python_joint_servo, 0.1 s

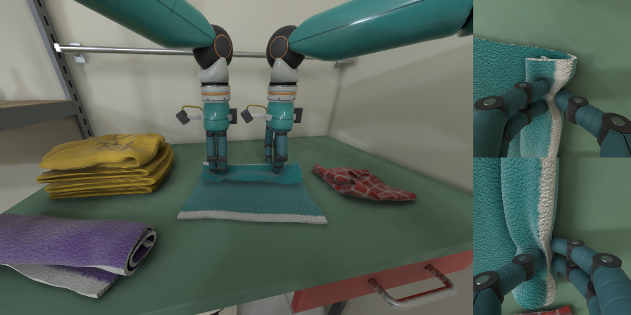R joints 90 36 -79 70 89 -82 51, 553 -94 896, 1 -1 -100, 100 2 1, 5, tips 0 -16 145, 12 6 147, -12 5 149. L joints 104 29 -102 66 109 -68 -127, 546 39 895, 1 -1 -100, 100 0 1, 6, tips 0 12 145, 12 -10 146, -12 -11 147. Torso joints 480. Base. Head 0 24. Camera 201 0 1070, 91 0 -41, 0 -100 0
right.servo_j([1.576, 0.625, -1.380, 1.219, 1.560, -1.424, 0.894])
right.gripper.move(0.005)
right.move_thumb(0.000, -0.016, 0.145)
right.move_index(0.012, 0.006, 0.147)
right.move_middle(-0.012, 0.005, 0.149)
left.servo_j([1.813, 0.505, -1.772, 1.152, 1.907, -1.188, -2.215])
left.gripper.move(0.006)
left.move_thumb(0.000, 0.012, 0.145)
left.move_index(0.012, -0.010, 0.146)
left.move_middle(-0.012, -0.011, 0.147)
torso.move(0.480)
base.move(0.000, 0.000, 0.000)
head.move(-0.002, 0.418)

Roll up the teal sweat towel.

right.servo_j([1.570, 0.692, -1.395, 1.392, 1.470, -1.355, 1.030])
right.gripper.move(0.000)
right.move_thumb(0.000, -0.005, 0.141)
right.move_index(0.012, -0.004, 0.143)
right.move_middle(-0.012, -0.008, 0.142)
left.servo_j([1.866, 0.559, -1.837, 1.326, 1.818, -1.063, -2.082])
left.gripper.move(0.000)
left.move_thumb(0.000, 0.002, 0.140)
left.move_index(0.012, -0.003, 0.143)
left.move_middle(-0.012, -0.002, 0.144)
torso.move(0.482)
